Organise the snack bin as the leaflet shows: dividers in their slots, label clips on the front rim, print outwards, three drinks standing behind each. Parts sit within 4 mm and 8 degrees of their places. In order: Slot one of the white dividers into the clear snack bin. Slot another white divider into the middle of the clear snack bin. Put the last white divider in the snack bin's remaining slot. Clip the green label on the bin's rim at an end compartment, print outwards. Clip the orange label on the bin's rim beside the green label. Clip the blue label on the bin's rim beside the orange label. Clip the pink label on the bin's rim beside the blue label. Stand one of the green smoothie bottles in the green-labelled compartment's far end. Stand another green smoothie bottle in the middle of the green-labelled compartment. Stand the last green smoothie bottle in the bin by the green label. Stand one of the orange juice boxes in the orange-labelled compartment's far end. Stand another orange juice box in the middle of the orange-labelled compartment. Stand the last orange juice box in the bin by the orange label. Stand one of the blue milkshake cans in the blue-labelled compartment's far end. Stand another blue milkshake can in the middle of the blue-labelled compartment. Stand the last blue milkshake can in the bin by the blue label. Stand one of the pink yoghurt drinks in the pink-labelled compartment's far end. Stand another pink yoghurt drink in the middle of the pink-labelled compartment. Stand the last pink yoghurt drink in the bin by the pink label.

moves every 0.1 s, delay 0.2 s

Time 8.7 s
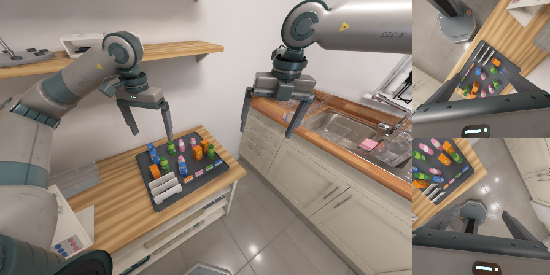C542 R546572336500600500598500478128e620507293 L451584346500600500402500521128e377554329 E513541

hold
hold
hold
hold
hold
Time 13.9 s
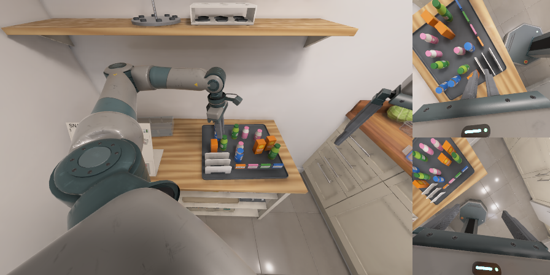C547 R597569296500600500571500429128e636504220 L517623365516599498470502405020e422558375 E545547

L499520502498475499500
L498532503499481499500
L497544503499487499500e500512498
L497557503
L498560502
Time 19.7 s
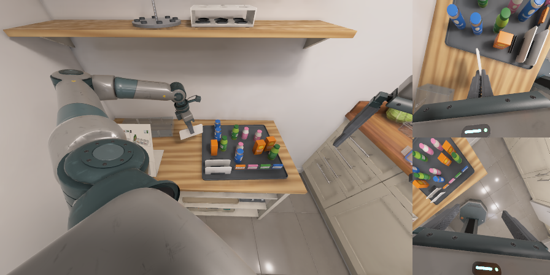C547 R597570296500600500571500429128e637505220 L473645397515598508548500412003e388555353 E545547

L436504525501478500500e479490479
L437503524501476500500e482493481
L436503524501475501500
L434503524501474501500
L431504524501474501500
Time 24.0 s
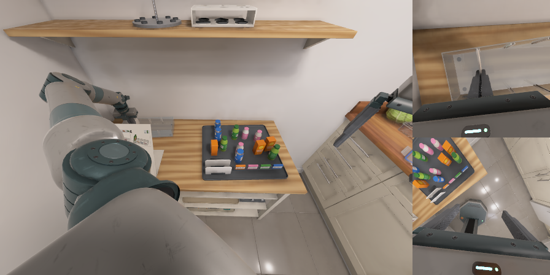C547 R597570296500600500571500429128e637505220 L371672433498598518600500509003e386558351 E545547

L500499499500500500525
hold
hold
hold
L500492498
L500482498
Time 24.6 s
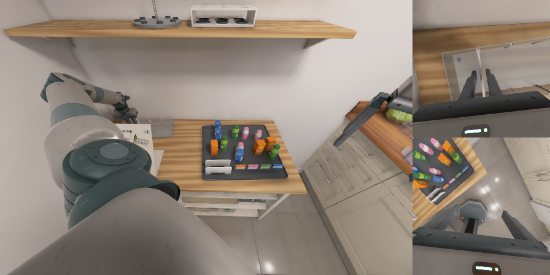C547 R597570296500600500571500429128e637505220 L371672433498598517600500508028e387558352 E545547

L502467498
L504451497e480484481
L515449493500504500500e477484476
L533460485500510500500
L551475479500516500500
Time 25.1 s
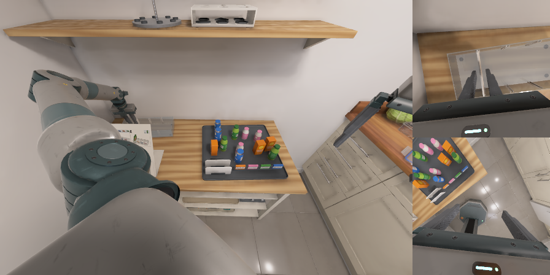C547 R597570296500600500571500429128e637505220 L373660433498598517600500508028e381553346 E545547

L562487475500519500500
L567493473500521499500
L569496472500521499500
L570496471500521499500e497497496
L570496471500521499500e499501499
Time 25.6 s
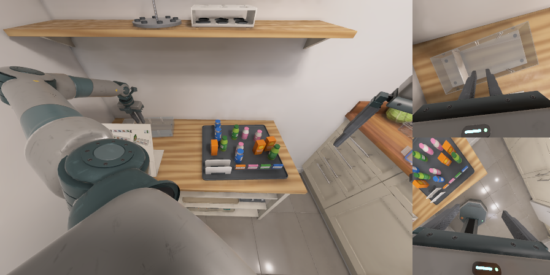C547 R597570296500600500571500429128e637505220 L395654424502598518599501483028e375548339 E545547

L570496470499522499500
L569496470499522499500
L569497469499522500500
L568497468500521500500
L568497467500521499500
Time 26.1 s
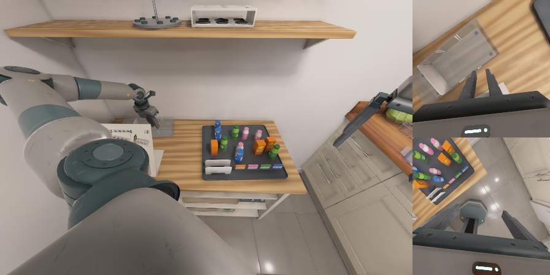C547 R597570296500600500571500429128e637505221 L420653414507598516591501458028e375548338 E545547

L567496466500522499500
L567496465499522499500
L567496464499522499500
L566497463499521500500
L565497462500521500500
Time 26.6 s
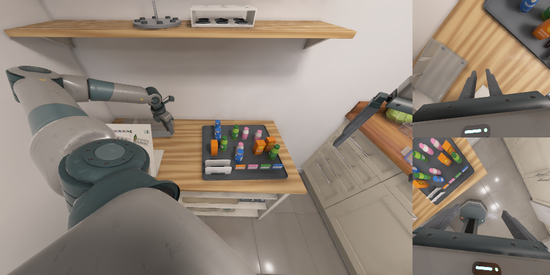C547 R597570296500600500571500429128e637505221 L447652402511598513574501433028e379549343 E545547

L564496461500520500500
L563496460500521499500
L563496459500521499500
L562497457500521499500
L562497457500521500500
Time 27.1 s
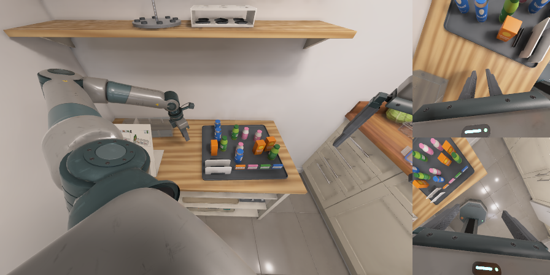C547 R597570296500600500571500429128e637505221 L475651386515598509550500413028e389556354 E545547

L561497456499521500500e543520531
L561496456499521500500e550518532
L561496456500521500500
L559498458500521500500
L555502459500520500500
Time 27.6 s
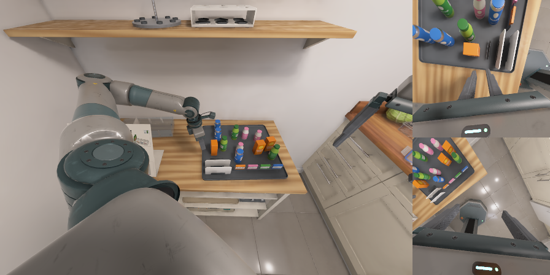C547 R597570296500600500571500429128e637505221 L497650371517599504526500403028e402562364 E545547

L544508467500517500500
L530515477
L516517487
L506512493
L502506496
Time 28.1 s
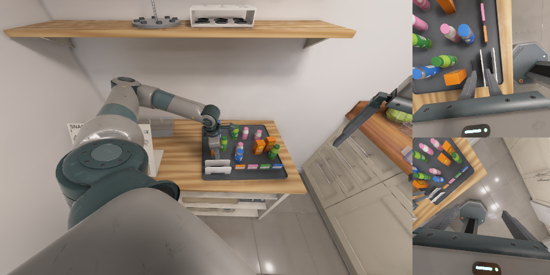C547 R597570296500600500571500429128e636505221 L515653358517599501503500400028e421570373 E545547

L501501498500500499500
hold
hold
hold
hold
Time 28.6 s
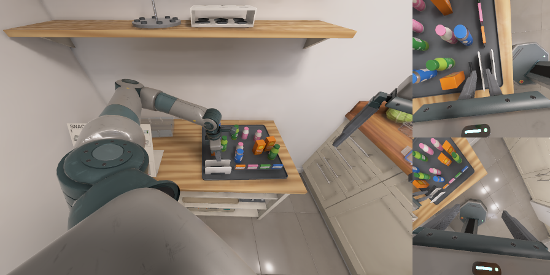C547 R597570296500600500571500429128e636505221 L516656357517598501502500400028e423572374 E545547

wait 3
L499510499
L499521499
L499534499e507512500
L500539499
L500537498
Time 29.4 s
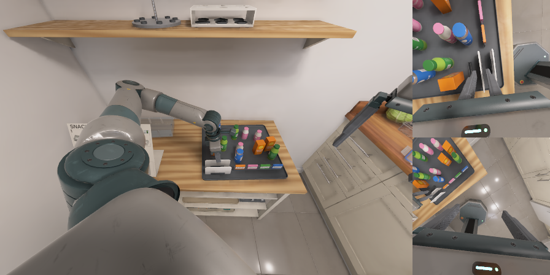C547 R597570296500600500571500429128e636505221 L516660357517598500503500400028e423573374 E545547

L500529498
L500518499
hold
hold
L500500498500500500472
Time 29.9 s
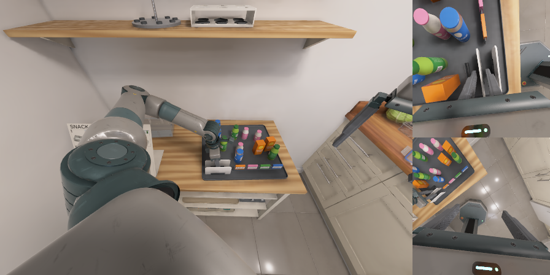C547 R597570296500600500571500429128e636505221 L516672357517598500503500400028e426578373 E545547

L500499498
hold
hold
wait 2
L500488499
L499475499
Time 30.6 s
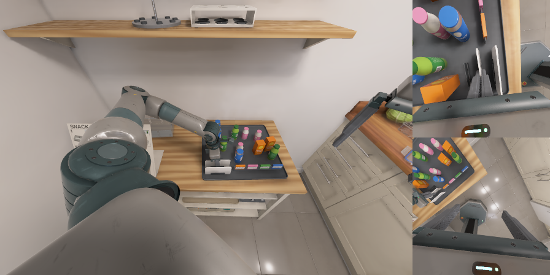C547 R597570296500600500571500429128e636505221 L516673357517598500503500400003e426578373 E545547

L499456500
L496443502
L489437508500499500500
L481438515500496500500
L471449523500490500500
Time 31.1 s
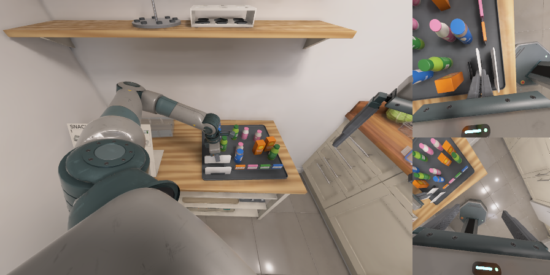C547 R597570296500600500571500429128e636505221 L516659358518598501503500400003e423574373 E545547

L463463530500483500500
L455478537500478501500
L449489543500476501500
L445497546500475501500
L443500548500475500500
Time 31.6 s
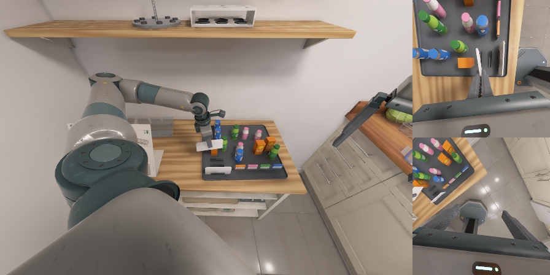C547 R597570296500600500571500429128e636505221 L503643369517598504521500402003e409564368 E545547

L442502548500475500500
L441502547501475500500
L440503547501475500500
L439502546501475501500
L439503544501475501500
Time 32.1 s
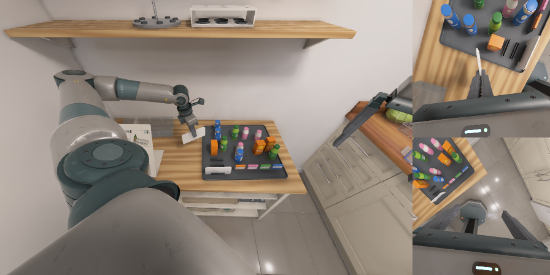C547 R597570296500600500571500429128e637505221 L480644388515599508553499415003e393557358 E545547

Re500501501 L439502543501474501500e482494483
L438502541501475500500
L438502540501476500500
L436503537501476500500
L434503536501477501500
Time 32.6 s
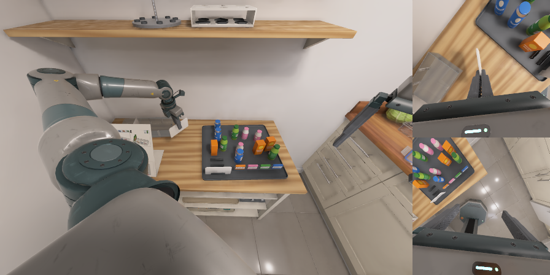C547 R597570296500600500571500429128e637505220 L454645407511599513580499441003e383552348 E545547

L432503534501477501500
L432502533501477501500
L430502531500477501500
L430502529501476500500
L429502528501476500500e498502499
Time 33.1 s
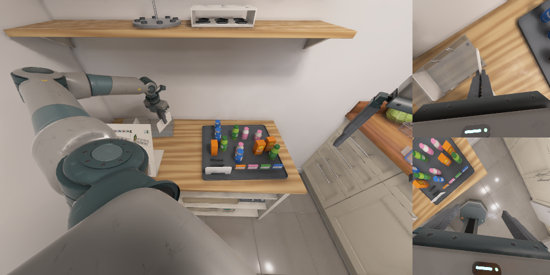C547 R597570296500600500571500429128e637505220 L427647422506599516595500469003e379550344 E545547

L429503526501476501500e500505501
L433505525501477501500
L440509522501478501500
L457515516501485501500
L473519509501491501500
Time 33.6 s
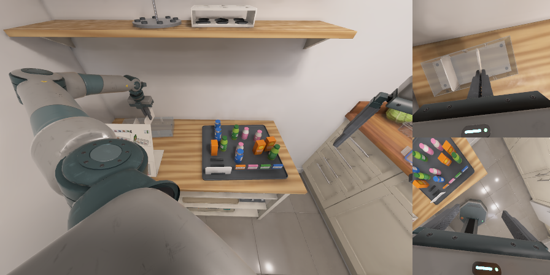C547 R597570296500600500571500429128e637505220 L403649432501599517600499498003e379551344 E545547

L487515503
hold
hold
hold
L500499499
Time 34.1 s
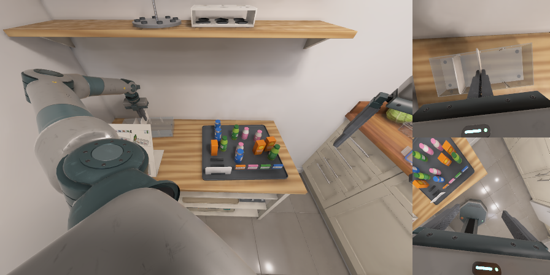C547 R597570296500600500571500429128e637505220 L393655435498598517600500509003e381553346 E545547

hold
hold
hold
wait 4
L501502498
L501505498
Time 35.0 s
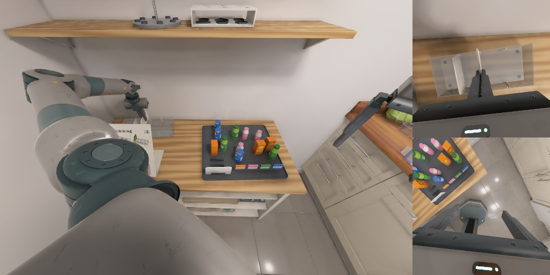C547 R597570296500600500571500429128e637505220 L393655435498598518600500509003e382553347 E545547

L501508498
L500509498
L500510498
L500511498
L500517498
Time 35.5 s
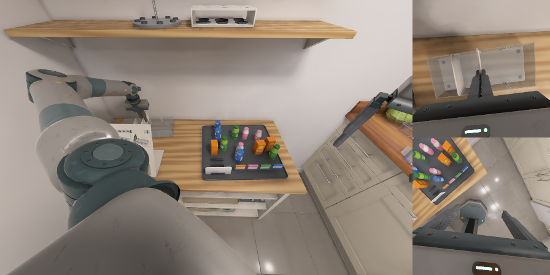C547 R597570296500600500571500429128e637505220 L394658435498598517600500508003e382553347 E545547

L500523499
L500527499
L500526499
L500521498500500500500
L500514498
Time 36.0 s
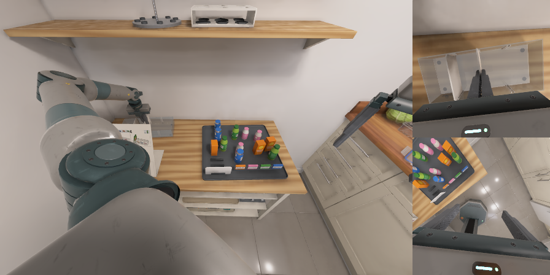C547 R597570296500600500571500429128e637505220 L393667435499598517600500509003e385555350 E545547

L500507498
hold
hold
hold
L500499499500500500525
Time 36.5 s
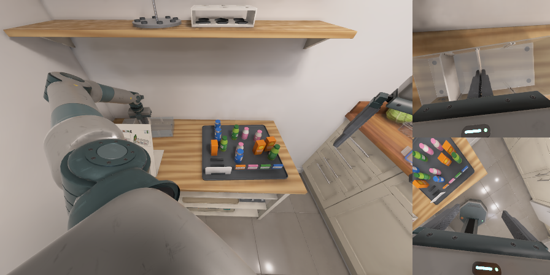C547 R597570296500600500571500429128e637505220 L393672435499598517600500508003e387557352 E545547

hold
hold
hold
L500496498
L500486498
L501474498
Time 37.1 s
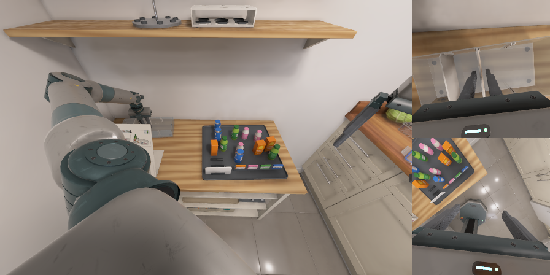C547 R597570296500600500571500429128e637505220 L393672435499599517600500508028e388558353 E545547

L503457497500501500500
L508448493500503500500
L523455481498509501500
L540471469497515502500e485490484
L553486460496520503500e490496489
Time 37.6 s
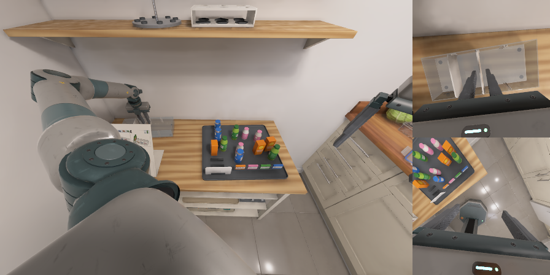C547 R597570296500600500571500429128e637505220 L396658433499599517600500505028e382552347 E545547

L559495456496523504500
L561498454496523504500
L563500453495524503500
L563500452495523503500
L563500452495524503500
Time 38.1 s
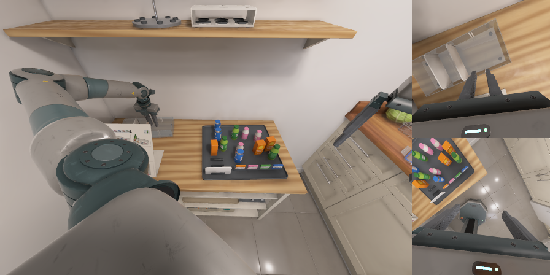C547 R597570296500600500571500429128e637505220 L416655419498599513598505479028e379551343 E545547

L562500452495524503500
L562499452495524504500
L562499452495523504500
L562499453495523503500
L561500453495523503500
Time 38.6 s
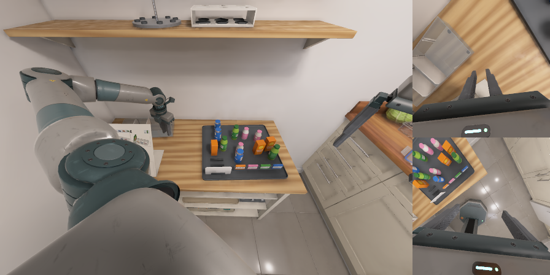C547 R597570296500600500571500429128e637505221 L441655401496600508585507448028e382552347 E545547

L562500453495523503500
L562500453496523504500
L562499453496524504500e543522533
L561499453496524504500e549520534
L561499453495524503500
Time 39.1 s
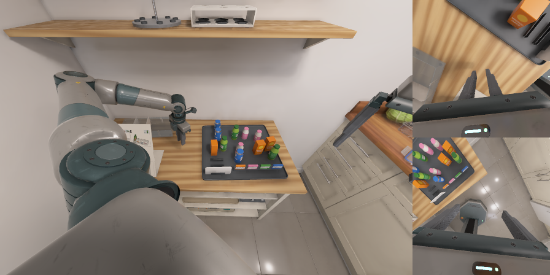C547 R597570296500600500571500429128e637505221 L468656381492600503562508422028e395560359 E545547

L561499454495523503500
L561499454495523504500
L561499454496523504500
L561499453496523504500
L560499455496523503500e578519522
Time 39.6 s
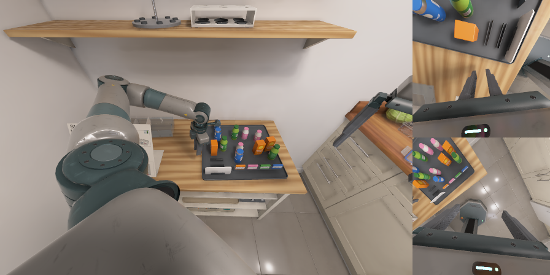C547 R597570296500600500571500429128e636505221 L489656365488599501536505407028e413566370 E545547

L556499457496522503500
L547499464496518503500
L535500472497514502500
L521499483
L510499490
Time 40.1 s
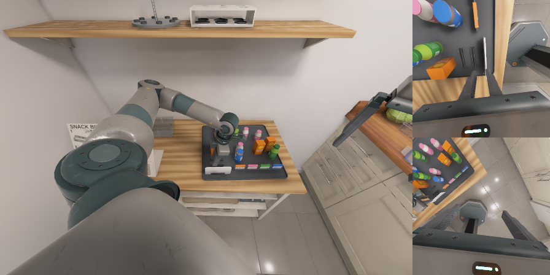C547 R597570296500600500571500429128e636505221 L511656349483599500508501400028e442574378 E545547

hold
hold
L500499499500500500500
hold
hold
hold
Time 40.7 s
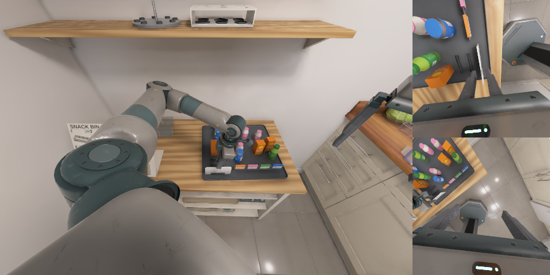C547 R597570296500600500571500429128e636505221 L515656346483599499503500400028e450576379 E545547

hold
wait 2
L500510498
L500522498
L499534498
L499540499
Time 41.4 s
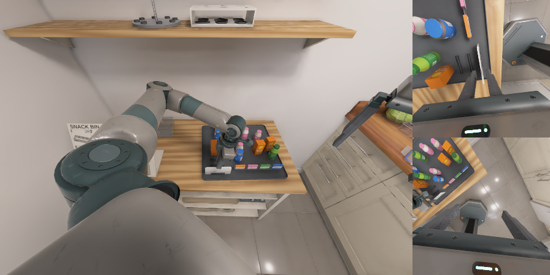C547 R597570296500600500571500429128e636505221 L515658346483598499503500400028e450577379 E545547

L499536499
L500529499
L500518499
hold
hold
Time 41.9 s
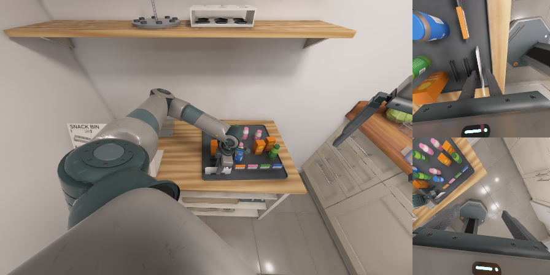C547 R597570296500600500571500429128e636505221 L515672346482598499503500400028e451584377 E545547

L500500498500500500472
hold
hold
hold
hold
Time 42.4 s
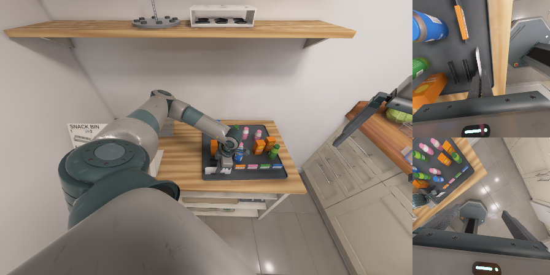C547 R597570296500600500571500429128e636505221 L515673346483598499503500400003e451585377 E545547

hold
L499488499
L498475500
L494459504500502500500e493475506
L487451511501505500500
L473457523500511500500
L460470534500517501500
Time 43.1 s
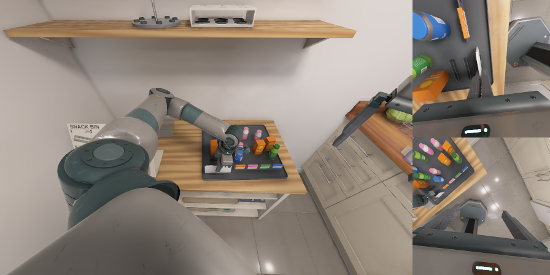C547 R597570296500600500571500429128e636505220 L515667346483599499502500400003e450582377 E545547

L450483543500521501500
L446490548500524501500
L444493550500524500500
L443494550500525500500
L443494550501525500500
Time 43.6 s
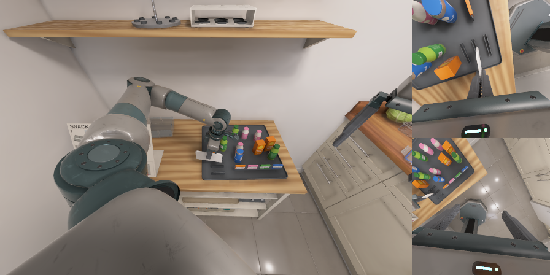C547 R597570296500600500571500429128e636505221 L500655359483599503480500402003e431570376 E545547

L443494550501525500500
L443495550501524500500
L443495551501524500500
L443495551501524500500
L443494550501525501500
